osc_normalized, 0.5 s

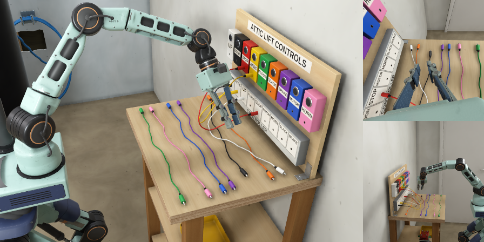R 644 -109 142, 22 -57 -79, -93 -36 0, 25. Base. Camera 159 -1032 823, 27 79 -55, 95 -32 0

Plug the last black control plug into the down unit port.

[0.009, -0.418, -0.345, -0.008, 0.005, -0.396, 0.64, 0.000, 0.000, 0.000]
